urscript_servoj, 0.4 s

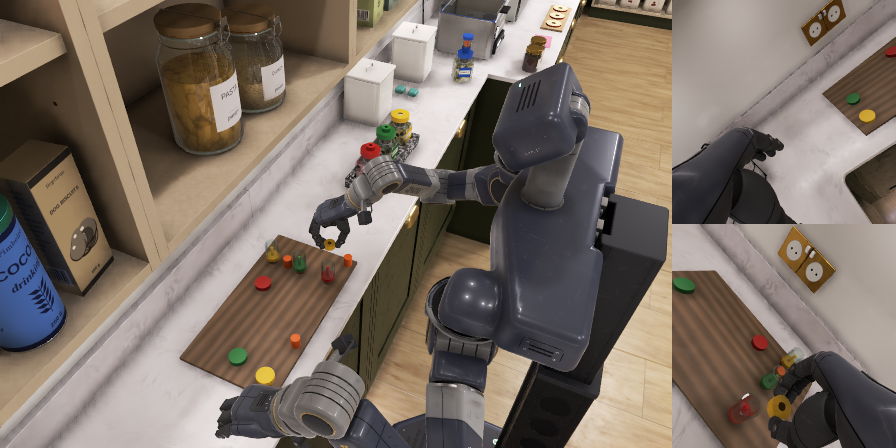R joints 30 55 -65 116 35 -98 41, 456 -63 126, 0 0 -100, 95 30 0, 20, tips 15 30 124, 23 66 125, 6 66 125, -10 43 56, -22 41 51. L joints 103 71 -39 110 88 -107 -3, 299 458 259, 0 0 -100, -100 0 0, 96, tips 15 12 123, 21 -106 124, 4 -106 125, -13 -107 122, -28 -104 102. Torso joints 626. Base. Camera 37 760 1047, 32 -66 -68, -90 -44 0
servoj([0.5253, 0.9580, -1.1266, 2.0170, 0.6132, -1.7069, 0.7089]) # right
rq_move(201) # right
set_thumb([0.015, 0.030, 0.124]) # right
set_index([0.023, 0.066, 0.125]) # right
set_middle([0.006, 0.066, 0.125]) # right
set_ring([-0.010, 0.043, 0.056]) # right
set_little([-0.022, 0.041, 0.051]) # right
servoj([1.7957, 1.2427, -0.6766, 1.9232, 1.5358, -1.8613, -0.0437]) # left
rq_move(0) # left
set_thumb([0.015, 0.012, 0.123]) # left
set_index([0.021, -0.106, 0.124]) # left
set_middle([0.004, -0.106, 0.125]) # left
set_ring([-0.013, -0.107, 0.122]) # left
set_little([-0.028, -0.104, 0.102]) # left
set_torso([0.626])
set_base([0.000, 0.000, 0.0000])

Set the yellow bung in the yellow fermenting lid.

servoj([0.8020, 0.9347, -1.0486, 2.0539, 0.6980, -1.7327, 0.5566]) # right
rq_move(240) # right
set_thumb([0.016, 0.041, 0.121]) # right
set_index([0.023, 0.060, 0.124]) # right
set_middle([0.006, 0.060, 0.123]) # right
set_little([-0.021, 0.041, 0.052]) # right
servoj([1.7952, 1.2428, -0.6771, 1.9230, 1.5349, -1.8609, -0.0441]) # left
